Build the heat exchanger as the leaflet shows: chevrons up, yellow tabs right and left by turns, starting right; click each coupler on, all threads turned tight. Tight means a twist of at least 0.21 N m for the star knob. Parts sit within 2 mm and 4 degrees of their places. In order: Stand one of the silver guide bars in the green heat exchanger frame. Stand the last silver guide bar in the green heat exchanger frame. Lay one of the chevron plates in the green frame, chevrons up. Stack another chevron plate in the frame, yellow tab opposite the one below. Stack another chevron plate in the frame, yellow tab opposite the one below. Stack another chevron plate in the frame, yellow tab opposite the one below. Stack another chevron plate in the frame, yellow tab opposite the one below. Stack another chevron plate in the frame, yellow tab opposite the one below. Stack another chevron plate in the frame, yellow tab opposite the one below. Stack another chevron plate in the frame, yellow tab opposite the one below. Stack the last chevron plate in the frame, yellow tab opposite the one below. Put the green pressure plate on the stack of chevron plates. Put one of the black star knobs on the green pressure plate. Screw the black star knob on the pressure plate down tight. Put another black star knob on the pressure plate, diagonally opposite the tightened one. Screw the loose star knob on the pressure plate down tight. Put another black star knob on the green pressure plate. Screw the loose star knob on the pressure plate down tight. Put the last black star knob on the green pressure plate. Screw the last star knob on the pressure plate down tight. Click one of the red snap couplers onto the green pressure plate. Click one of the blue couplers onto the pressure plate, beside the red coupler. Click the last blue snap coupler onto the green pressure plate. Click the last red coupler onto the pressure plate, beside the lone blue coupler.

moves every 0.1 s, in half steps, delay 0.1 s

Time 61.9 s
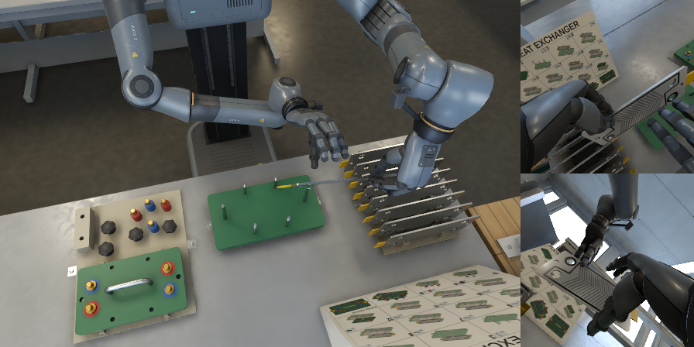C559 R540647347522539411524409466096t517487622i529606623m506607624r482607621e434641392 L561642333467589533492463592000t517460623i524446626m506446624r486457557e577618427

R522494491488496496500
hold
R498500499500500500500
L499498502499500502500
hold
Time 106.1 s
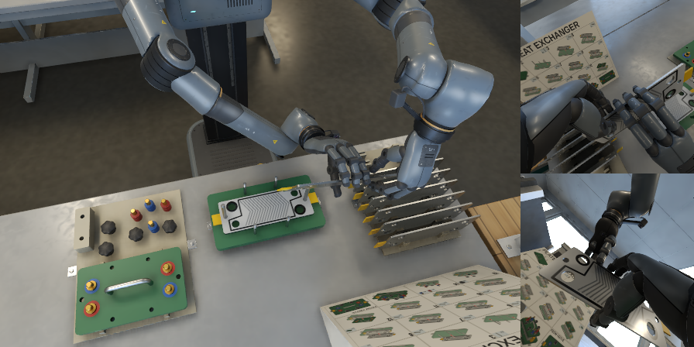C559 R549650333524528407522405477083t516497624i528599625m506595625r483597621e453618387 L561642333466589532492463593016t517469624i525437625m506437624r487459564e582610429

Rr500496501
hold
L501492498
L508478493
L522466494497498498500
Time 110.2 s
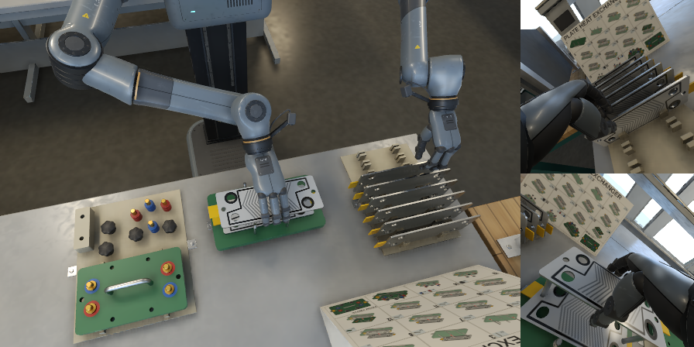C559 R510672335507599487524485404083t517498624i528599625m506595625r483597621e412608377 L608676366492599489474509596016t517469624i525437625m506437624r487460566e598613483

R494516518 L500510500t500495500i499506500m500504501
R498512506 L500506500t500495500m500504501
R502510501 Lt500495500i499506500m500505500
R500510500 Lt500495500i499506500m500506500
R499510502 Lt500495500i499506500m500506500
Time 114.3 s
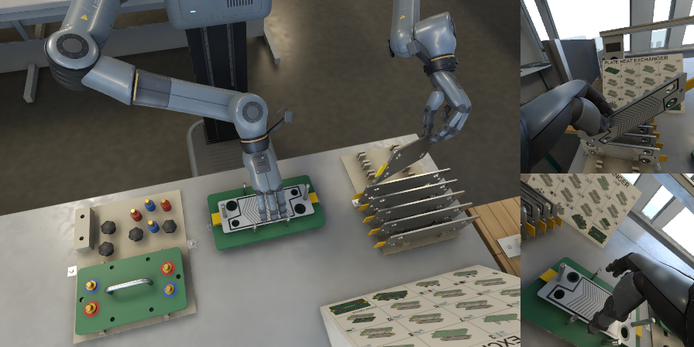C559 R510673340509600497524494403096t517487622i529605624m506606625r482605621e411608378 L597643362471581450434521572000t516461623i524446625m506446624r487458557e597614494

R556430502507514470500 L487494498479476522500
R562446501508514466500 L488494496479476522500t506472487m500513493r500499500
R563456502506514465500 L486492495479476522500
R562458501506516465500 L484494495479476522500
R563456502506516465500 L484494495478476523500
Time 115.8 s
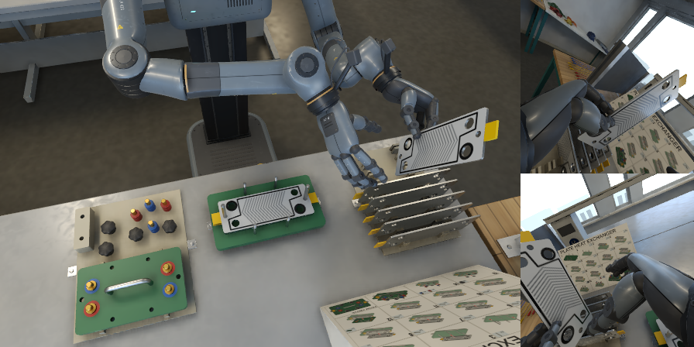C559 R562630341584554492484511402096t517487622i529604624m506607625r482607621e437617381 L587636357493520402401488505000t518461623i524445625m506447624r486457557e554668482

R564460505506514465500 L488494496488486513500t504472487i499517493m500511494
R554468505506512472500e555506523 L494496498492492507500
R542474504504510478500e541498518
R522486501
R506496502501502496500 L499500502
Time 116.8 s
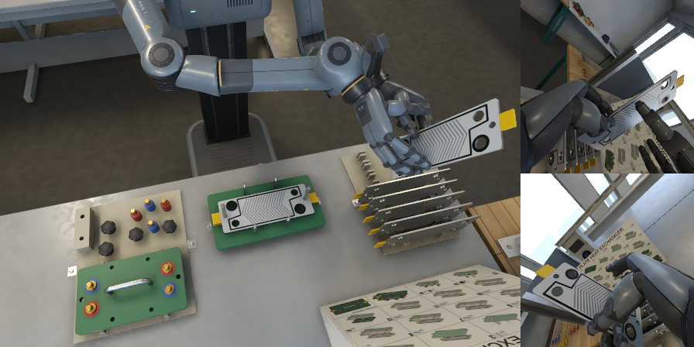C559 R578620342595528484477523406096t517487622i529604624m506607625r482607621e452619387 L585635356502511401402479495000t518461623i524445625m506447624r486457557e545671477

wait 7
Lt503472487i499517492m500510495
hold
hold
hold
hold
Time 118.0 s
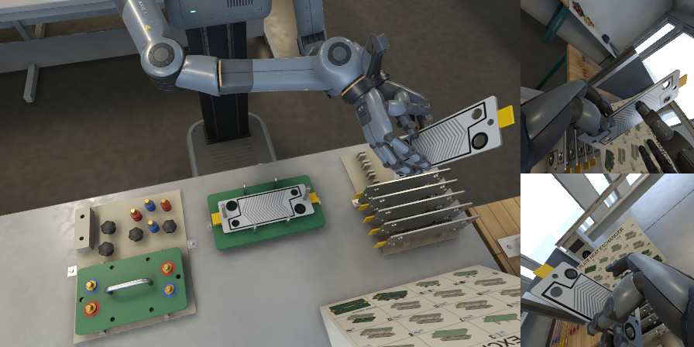C559 R578620342595528484477523405096t517487622i529605624m506607625r482607621e452619387 L585635356502511401402479495000t517461623i524446625m506447624r486457557e545671477

hold
hold
R511500498499500502500
R524502498499500504500
R536506499500498507500
R538508499500498507500
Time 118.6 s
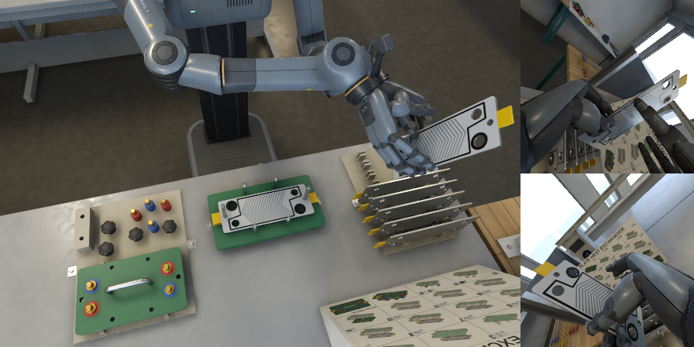C559 R580620341594529484477523405096t517487622i529605624m506607625r482607621e455618388 L584635355502511401402479495000t517461623i524446625m506447624r486457557e545671477

R537508500e538472516
R532506501500500503500e533468512
R524504501e524472511
R519504502e517482510
Re511492506
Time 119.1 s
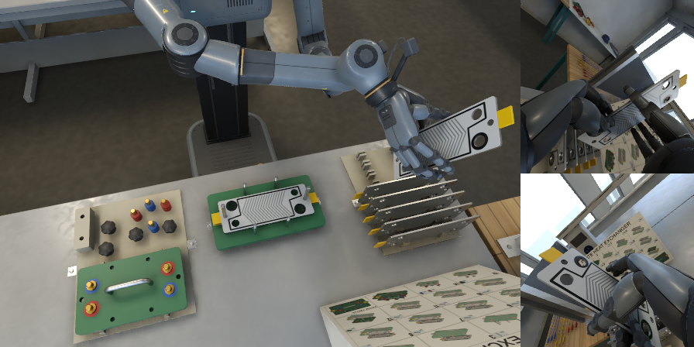C559 R590622341593533485477522405096t517487622i529605624m506607625r482607621e464612392 L585635356502511401402479495000t517461623i524446625m506447624r486457557e545671477

L500498500
hold
R500500500
Rt500512502i499495501m500495500r500495500
hold
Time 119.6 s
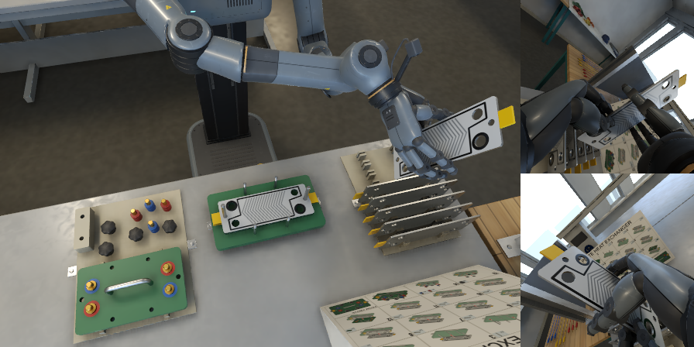C559 R591623341593533485477522405096t517487622i529605624m506607625r482607621e466611393 L585635355502511401402479495000t517461623i524446625m506447624r486457557e545671477

Rt500508501i500499500r500496500
Rt500501501i500504499m500496500r500496500
Rm500496500r500496500
Rm500496500r500496500
Rm500495500r500501500
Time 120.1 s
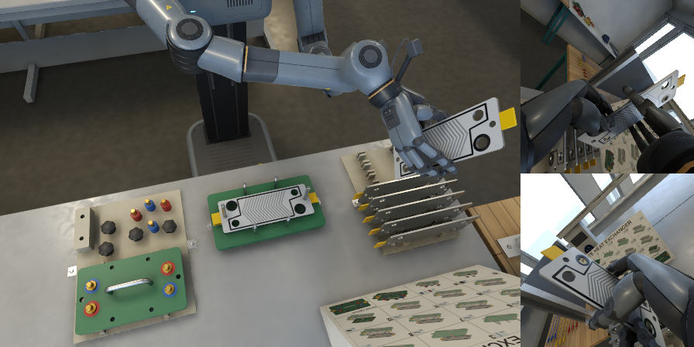C559 R591623341593533485477522405092t517493623i529604624m506600625r483600621e466611393 L585635355502511401402479495000t517461623i524446625m506447624r486457557e545671477

Rm500501500r500501500
Rt500506501i500498501m500501500r500499500
Rt500509502i500496501m500499500r500499500
Rm500497500
Rt500506501i500497501m500496500r500498500
hold
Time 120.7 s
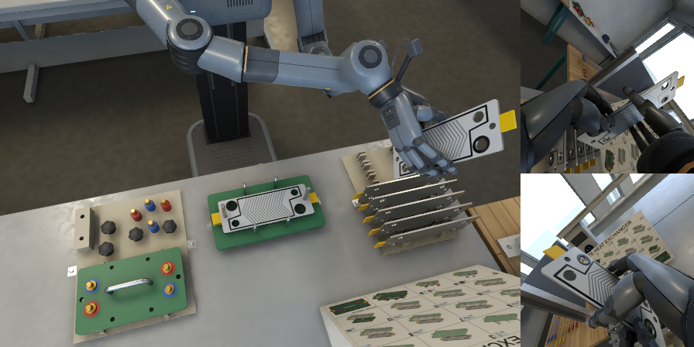C559 R591623341593533485477522405089t517495624i529603624m506599625r483600621e466611393 L585635355502511401402479495000t517461623i524446625m506447624r486457557e545671477

hold
Rt500510501i500494502m500496500r500497501
Rt500515501i500491502m500495500r500496501
Rm500494500
Rt499515501i500491502m500493500r500497500
hold
Ri500492502
Rr500496501
hold
Lt502479491i499513494m500507497
Lt501493498i500505499m500502499
Lt500501500i500499500m500499500
Lt500501500i500499500m500499500
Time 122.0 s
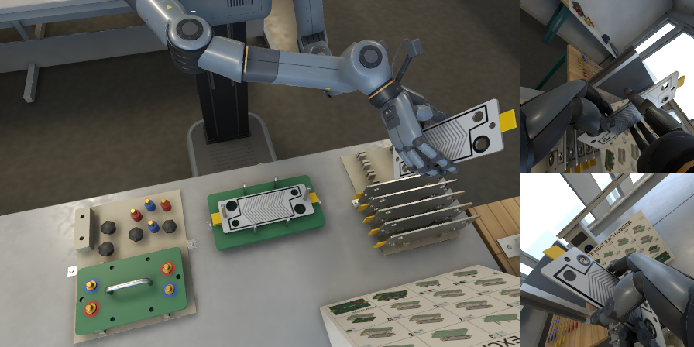C559 R591623341593533484477522405083t517500624i529601625m506598625r483599621e466611393 L585635355502511401402479495000t517462624i524445625m506447624r486457557e545671477

Lt500501500i500498500m500498500
Lt500501500i500498500m500498500
Lt500505500i501494500m500494500r500501501
Lt500507499i501493499m500493500r500501505
Rt501512502i500492502m500493500 Lm500494500r500503507
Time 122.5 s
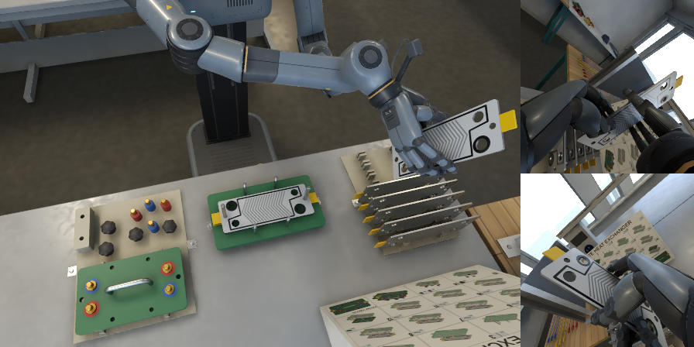C559 R591623341593533485477522405083t516500624i529601625m506598625r483599621e466611393 L585635356502510401402479495009t517466624i525440625m506442624r487458557e545671477

Lt500502500i500498500r500502507
Lr500501505
hold
L499500504
L498498519
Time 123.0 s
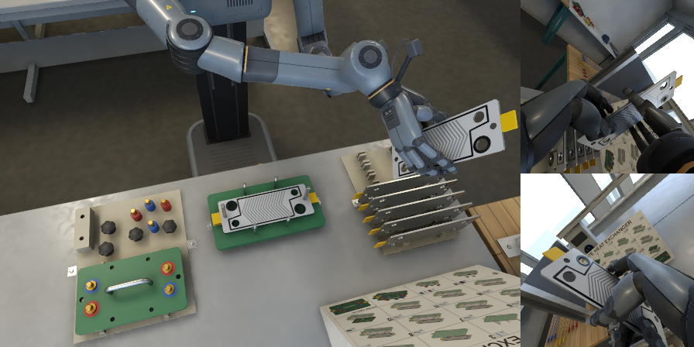C559 R591623341593533485477522405085t516498624i529601625m506598625r483599621e466611393 L585635356502510401402479495016t517470624i525437625m506437624r487460566e545671477

L499496534
L501496548504506495500
R496500502499500502500 L506500552510510490500e528490563
R484504498498496509500 L512508531518516483500e551480555
R468510493497492518500 L515512506521522478500e564472538
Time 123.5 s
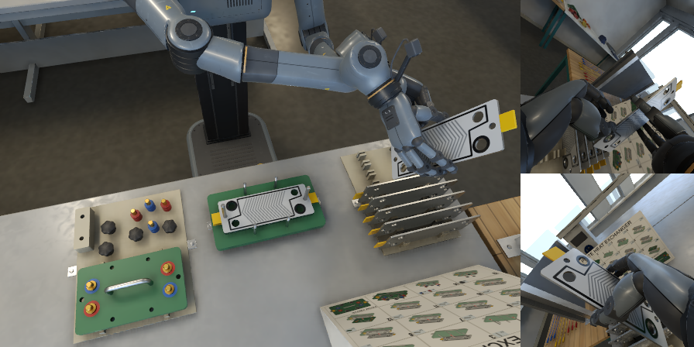C559 R590623341593534485477521405085t516498624i529601625m506598625r483599621e465611393 L585635366498515401401484499016t517470624i525437625m506437624r487460566e547670487

R451518486495488526500 L518514493522524477500e569466529
R440522483495484534500 L517516490522522477500e569462524
R436522485494484535500 L518514493521522478500
R437520488494484535500i500493502r500497500e448472469 L518512496521522478500
R440522487495484536500e454470475 L516514495522524477500
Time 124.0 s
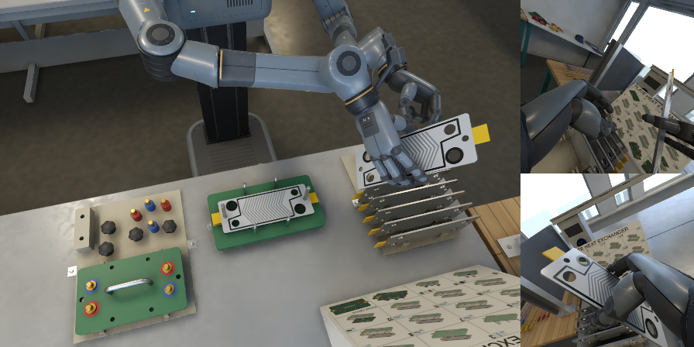C559 R576629338582557493484511402085t517498624i529601625m506598625r483599621e453608385 L590640364483536408402503519016t517470624i525437625m506437624r487460566e564661495

R439520485495482536500e458472479 L516514492522524477500
R438522486495482536500e462470481 L517514490522522477500
R436524485494484535500i500493502r500496501 L516514492522522477500
R434530485493484537500 L516514492522524477500
R428534486491484536500 L516514492522524477500
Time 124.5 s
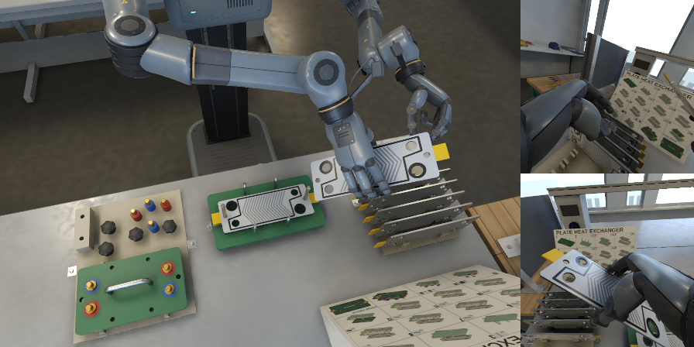C559 R558637335560580500497503400085t517498624i529602625m506598625r483599621e442601379 L594645363475559423411517542016t517470624i525437625m506437624r487460566e581646498

R421542486489486534500e457486488 L516514492522522477500
R416552482489486534500e456488489 L514514491521522478500
R413556483488486533500e448494493 L514514491521522478500
R412560484487488530500e446500495 L513516492522522477500
R412560484486488529500e451500496 L514514491522522477500
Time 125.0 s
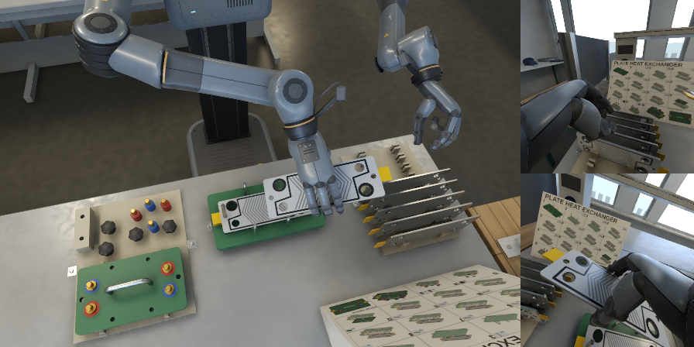C559 R536650331532595497511493401085t517498624i529602625m506598625r483599621e430598376 L598650361475578442427524564016t517470624i525437625m506437624r487460566e593626496

R415560484487488528500e454502498 L514514491522524477500
R424556488488488526500e460502500 L513516492522524477500
R436546489489490522500 L516514492522522477500
R456532492494494515500 L516514492522522477500
R475518496497498508500 L514516491522522477500
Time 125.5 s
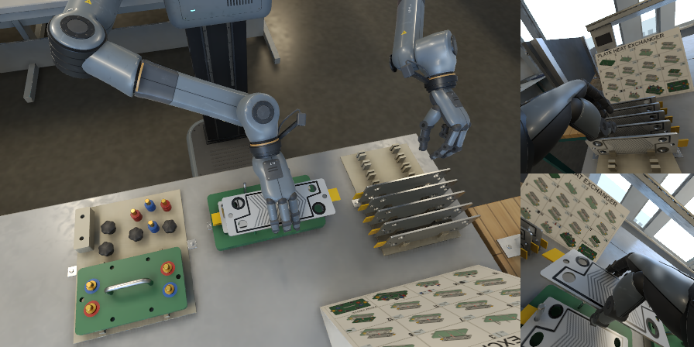C559 R515665327510599488523486404085t517498624i529602625m506598625r483599621e418599376 L602655359484592464448523582016t517470624i525437625m506437624r487460566e599608488

R490506497 L513516492522522477500
R497500500499500502500i501493502r499497500 L513518492521522478500
Ri501493502r499497500 L522532494521522478500
R502498501i501493502r499497501 L525548496520520480500
Ri501493502r499496501 L527554500514514485500
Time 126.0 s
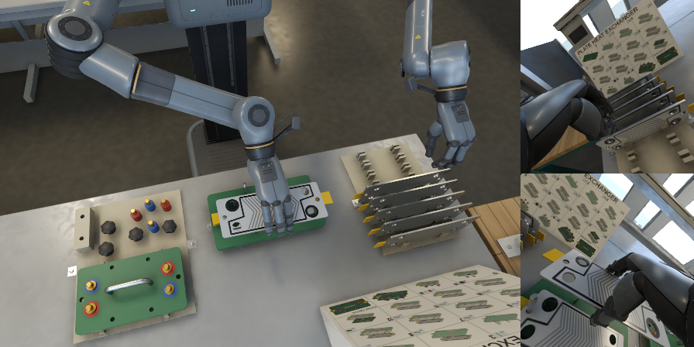C559 R512666327508599487524485404085t517498624i529602625m506598625r483599621e416599376 L608662358498599485471513595016t517470624i525437625m506437624r487460566e600605479

Ri501493502r499496501 L526552505
Ri501493502r499497500 L516532505
Ri501493502r499497500 L506510502500500500500
Ri501494502r499497500
Ri501494502r499496501
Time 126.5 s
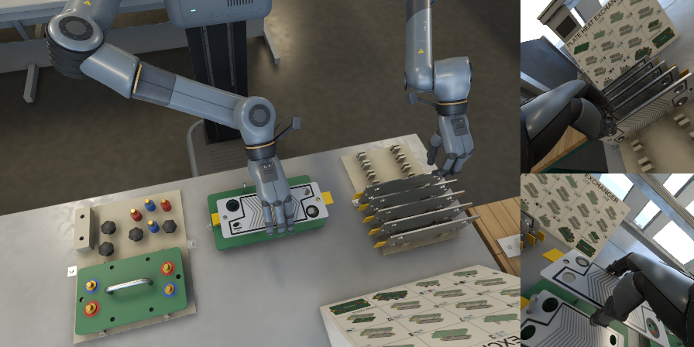C559 R513666327508599487524485404085t517498624i529602625m506598625r483599621e416600376 L612671358502599490476510596016t517470624i525437625m506437624r487460566e599609476

Ri501494502r499496501
Ri501494501r499496501
Ri501493502r499496501
Ri501494502r499497501
Ri501495501r499497500
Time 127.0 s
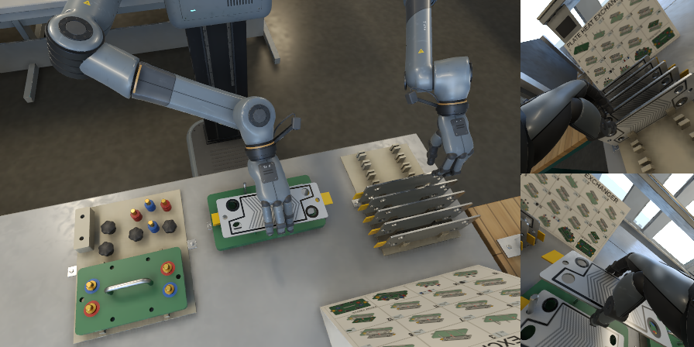C559 R513666327508599487524485404085t517498624i529601625m506597625r483599621e416600376 L612671358502599490475510596016t517470624i525437625m506437624r487460566e599609476

Ri501494501r499497500
R499500502i501494501r499497500 L499502502
R496508515500500497500i501495501r499496501 L499510502
R492516531498500496500i501495501r499496501 L500518500
R488526546498500493500i501495501r499496501 L500528500
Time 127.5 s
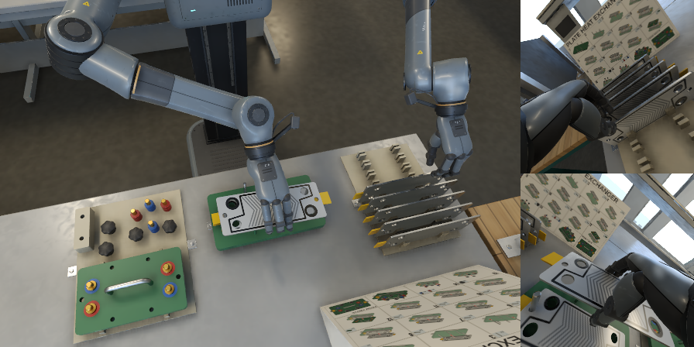C559 R512668329509599487524485404085t517498624i529601625m506597625r483598621e415600376 L612672358502599490475510596016t517470624i525437625m506437624r487460566e599610476

R488530553496500492500i501495501r499497500e478520503 L498534499
R488528546496500492500i501495501r499497500 L498530499
R494520535496500495500i501496501r499497500 L500522500t500497500i500504500m500502500
R496516519i501496501r499496501 L503510500t500495500i499506500m500504500
R497514508i501496501r499496501 L500506500t500495500i499506500
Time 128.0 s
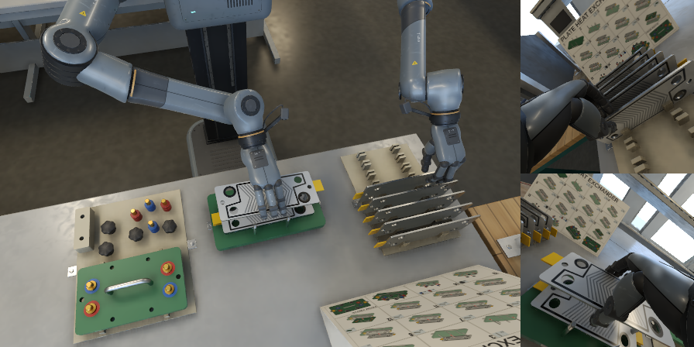C559 R510674340515597483523480405085t517498624i529601625m506597625r483598621e410605377 L612679358502599490476510596013t517468624i525439625m506439624r487460566e598614475

R499510502i501496501r499496501 Lt500495500i499506500m500504501
R500508500i501496501r499497501 Lt500495500i499506499m500504500
R500510500i501496501r499497500 Lt500495500i500505499m500505500
R499510502i502496501r499497500 Lt500501500i500502500m500506500
R499506502i502496501r499497500 Lt501495498i500504499m500502499
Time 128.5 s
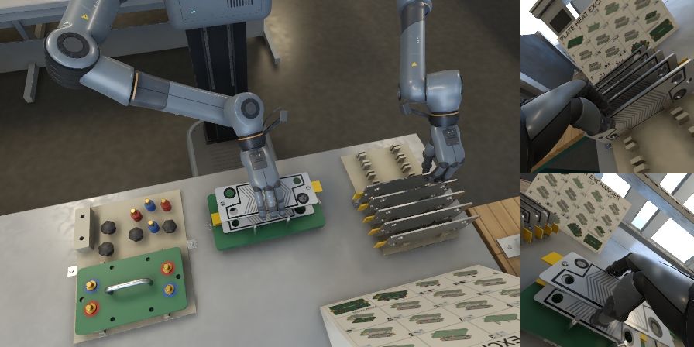C559 R510677340515597483523480405085t517498624i529601625m506597625r483598621e410607378 L612679358502599490475511596002t516463624i524445625m506445625r487460566e598615474

Ri502496501r499496501 Lt502483493i499509496m500506496r500500498
Ri502496501r499496501 Lt504472488i499513494m500509494r500500497
Ri502496501r499496501 Lt504470486i499515493m500512493
Ri502496501r499497501 Lr500500497
Ri502496501r499497500 Lt504472487r500500497
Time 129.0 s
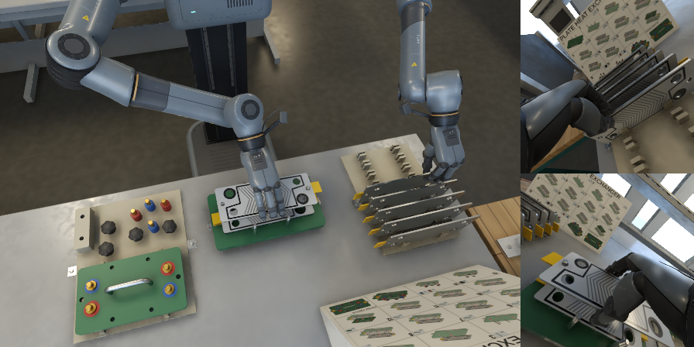C559 R510678340515597483523480405085t517498624i529601625m506597625r483598621e410608378 L612680358502599490475510596000t516461623i524446625m506446624r487460563e598615474

Ri502496501r499497500
Ri502496501r499497500 Lr500500497
Ri502496501r499496501
Ri502496501r499496501
Ri502496501r499496501 Lt505472487r500499498
Ri502496501r499497501
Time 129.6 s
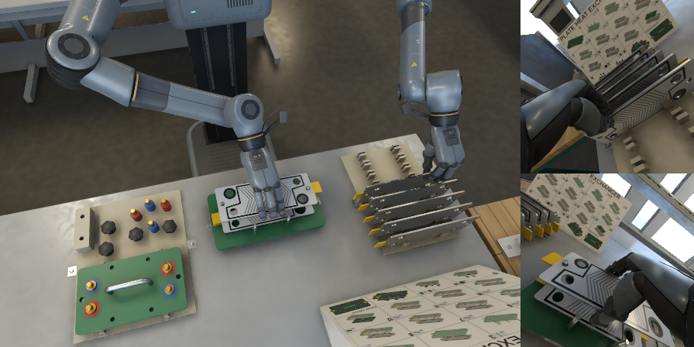C559 R510678340515597483523480405085t517498624i529601625m506597625r483598621e410608378 L612680358502599490475510596000t516461623i524446625m506446624r487460559e598615474

Ri502496501r499497500
Ri502496501r499497500 Lr500499499
Ri502496501r499497500
R502498501i502496501r499496501
R502496501i502496501r499496501
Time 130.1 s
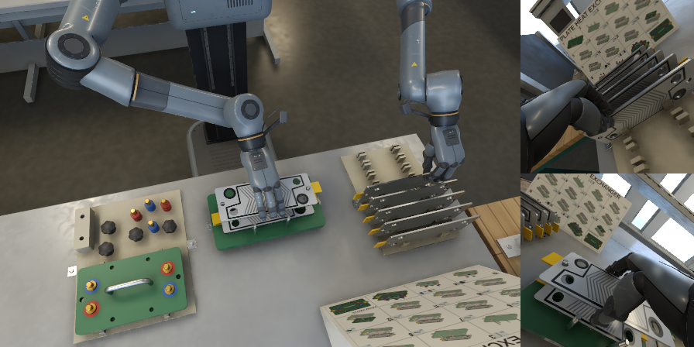C559 R510678340515597483523480405085t517498624i529601625m506597625r483598621e410608378 L612680358502599490475510596000t516461623i524446625m506446624r487458557e598615474

R500494500498498499500i502496501r499496501
R500494500i502496501r499497501
R499492502500500497500i502496501r499497500
R499488502501500496500i502496501r498497500
R497488500502500494500i502496501r498497500
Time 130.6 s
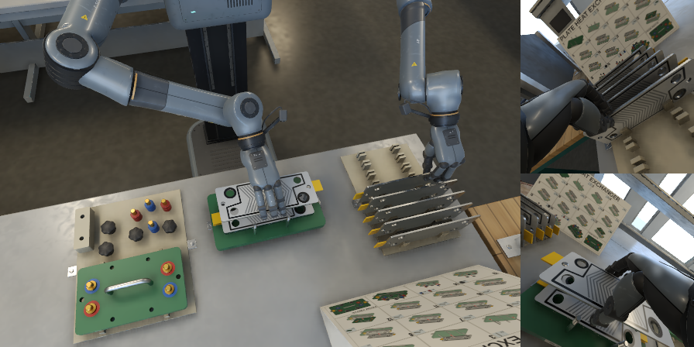C559 R510676340516597483523479405085t517498624i529601625m506597625r483598621e410608378 L612680358502599490475510596000t516461623i524446625m506446624r487458557e598615474

R498490499i502496501m500493501r499496501
R500492500501500496500i502496501r499496501
R500492500i502496501r499496501
Ri502496501r498497501
Ri502496501r498497500
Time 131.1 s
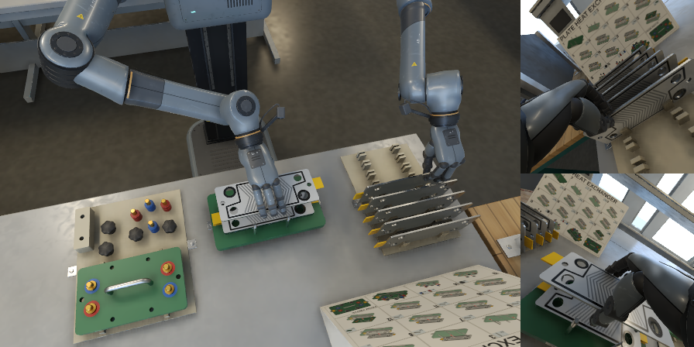C559 R510674340520597484522479405084t517498624i528601625m506597626r483598621e408607378 L612680358502599490475510596000t516461623i524446625m506446624r487458557e598615474

Ri502496501r498497500
Ri502496501r498497500
Ri502496501r498496501
Ri502496501r498496501
Ri502496501r498496501
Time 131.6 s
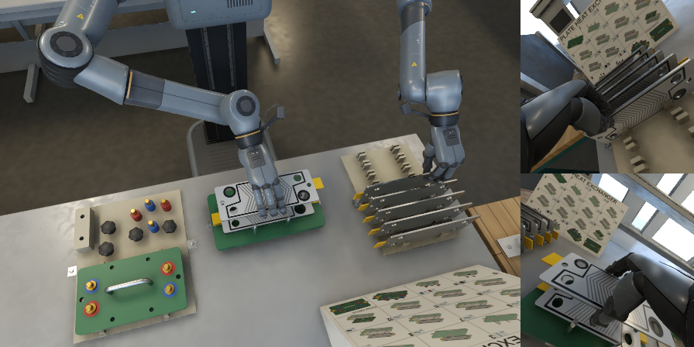C559 R510674340520597484522479405084t517498624i528600625m506597626r483598621e408607378 L612680358502599490475510596000t516461623i524446625m506446624r487458557e598615474

Ri502496501r498497501
Ri502496501r498497500
Ri502496501r498497500
R502496497i502496501r498497500e504490498
R506484475502500507500i502496501r498496501
R511470451505500514500i502496501r498496501
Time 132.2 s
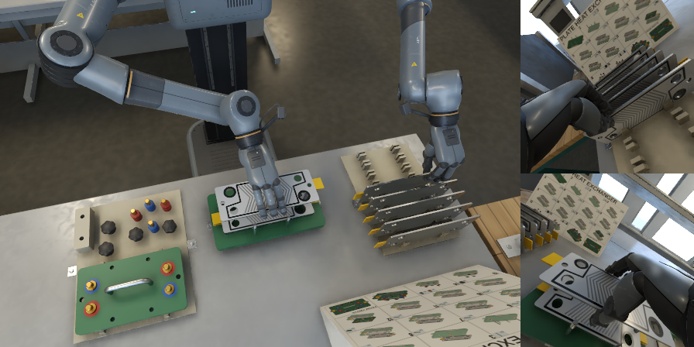C559 R510674339519597484522480405084t517498624i528600625m506597626r483599621e408607378 L612679358502599490475511596000t516461623i524446625m506446624r487458557e598615474

R515464439505500516500i502496501r498496501
R515464444505500516500i502496501r498497501
R508476466i502496501r498497500
R501488488499500504500i502496501r498497500
Ri502496501r498497500e506492499
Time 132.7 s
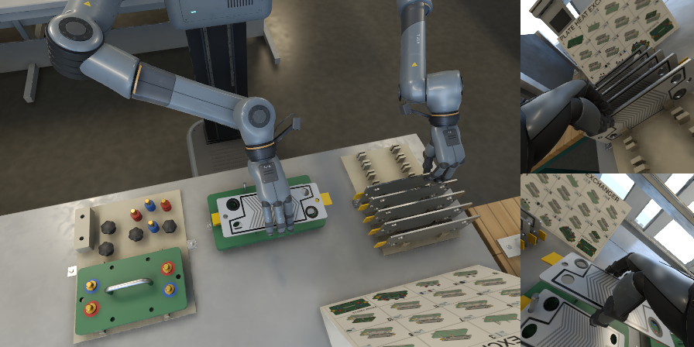C559 R513667327508599488524487404084t517498624i528600625m506597626r483598622e416600376 L612680358502599490475510596000t516461623i524446625m506446624r487458557e598615474

Ri502496501r498496501
R500500500i502496501r498496501 Lt506473487i499516492r500499500
Ri502496501r498496501
Ri502496501r498497500
Ri502496501r498497500
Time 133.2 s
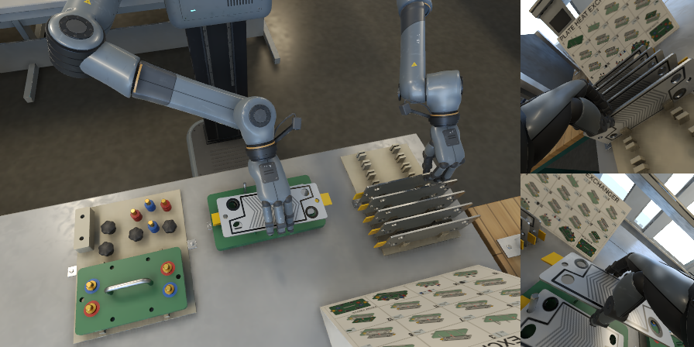C559 R513667327507599487524486404084t517498624i528600625m506597626r483598622e417599376 L612680358502599490475510596000t517460623i524446624m506446624r486457557e598615474

Ri502496501r498497501
Rt500514501i502496501r498496501
R499500502i502496501r498496501
R496508515499500494500i502496501r498497500
R492516531497500490500i502496501r498497500
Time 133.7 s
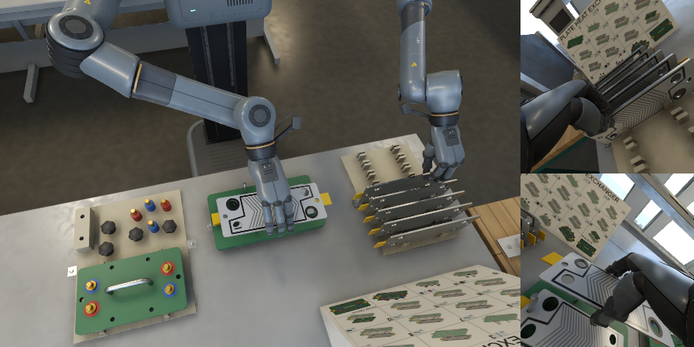C559 R513667327508599487524486404083t517499624i528600625m506597626r483598622e417599376 L612680358502599490476510596000t517460623i524446624m506446624r486457557e598615474

R488524546495500486500i502496501r498497500
R486528552495502486500i502496501r498496501
R487526548497500488500i502496501r498496501e474524505
R491520536497500490500i502496501r498496501e479516504
R496516519i502496501r498497501e490512503
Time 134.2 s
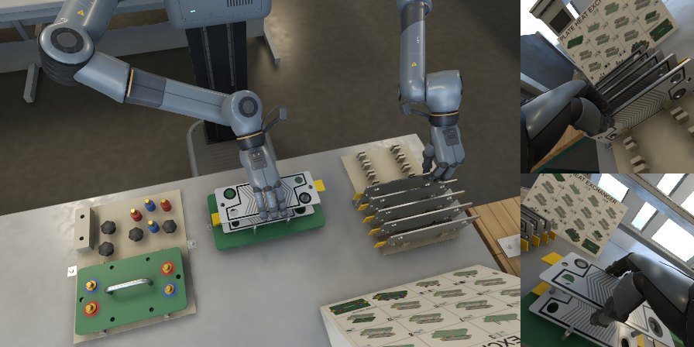C559 R510673338519597483522479405083t517499624i528600625m506597626r483598622e409605378 L612680358502599490476510596000t517460623i524446624m506446624r486457557e598615474

R498514506500500497500i502496501r498497500e499508502
R500510500i502496501r498497500
R500508500i502496501r498497500
R500508500i502496501r498496501
R499510502i502496501r498496501
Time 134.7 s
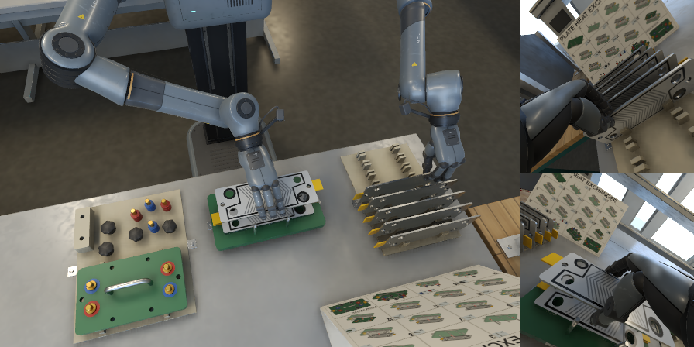C559 R510676340521596483521478405083t517499624i528600625m506597626r483598621e408608378 L612679358502599490476510596000t517460623i524446624m506446624r486457557e598615474

Ri502496501r498496501
R499502502i502496501r498497500
R500500500i502496501r498497500
Ri502496501r498497500
Ri502496501r498496501
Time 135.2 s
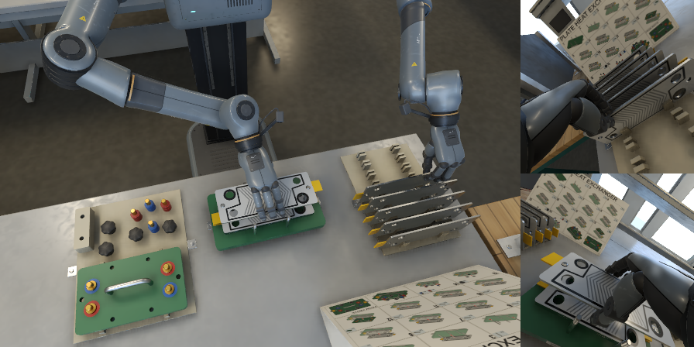C559 R510678340521596483521478405083t517499624i528600625m506597626r483598621e408609378 L612680358502599490476510596000t517460623i524446624m506446624r486457557e598615474

Ri502496501r498496501
Ri502496501r498496501
Ri502496501r498497500
Ri502496501r498497500
Ri502496501r498497500
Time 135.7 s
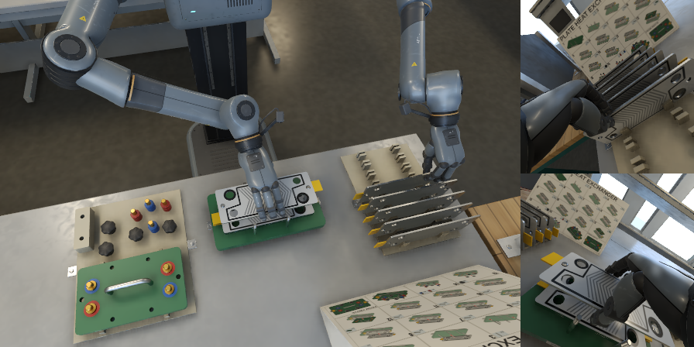C559 R510678340521596483521478405083t517499624i528600625m506597626r483598621e408609378 L612680358502599490476510596000t517460623i524446624m506446624r486457557e598615474

R500500500i502496501r498496501
R499508502i502496501r498496501
R499520502i502496501r498496501
R499532502i502496501r498497501 Lt504474488
R500538500502500501500i502496501r498497500
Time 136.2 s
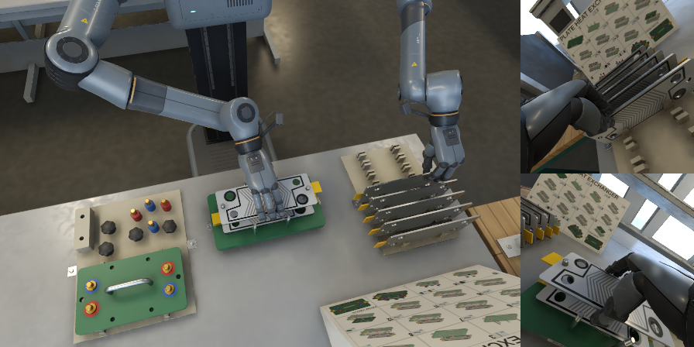C559 R510681340521596483521478405083t517499624i528600625m506597626r483598622e408610378 L612680358502599490476510596000t517460623i524446624m506446624r486457557e598615474

R499536502506500502500i502496501r498497500
R500526500510500503500i502496501r498497500e511500498
R498518499512500504500i502496501r498496501
R497516500510500503500i502496501r498496501
R499514502506502502500t499513502i502496501r498496501
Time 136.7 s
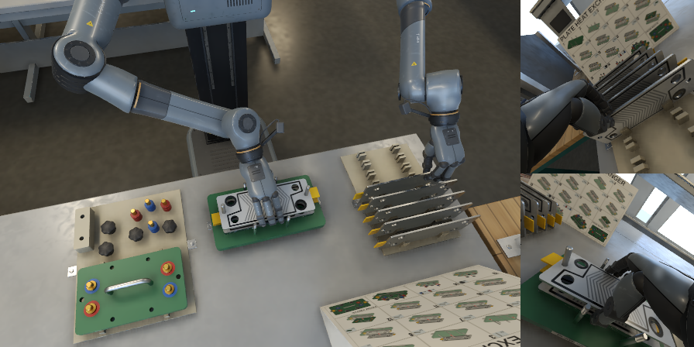C559 R510687340519598490522486403083t517500624i528600625m506597626r483598622e411612378 L612679358502599490476511596000t516460623i524446624m506446624r486457557e598615474

R498510499t499510502i502497501m500495500r498498500
Rt500505501i501499500m500499500r499499500
Rt501502500i500501500m500501500r500501500
Rt501501500i500502499m500501500r500501500
Rt501501500i500503499m500502500r500502500
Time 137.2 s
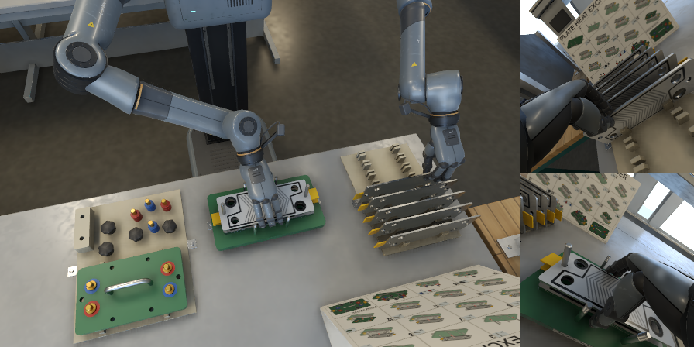C559 R510689340518598492521488403087t516496623i528600625m506598626r483599622e411613378 L612680358502599490475510596000t516460623i524446624m506446624r486457557e598615474

Rt500500501i500503499m500503500r500503500
Rt500495500i500504499m500506500r500505500
Rt500490498i501505498m500507499r500505500
Rt500493498m500505499r500504500
hold
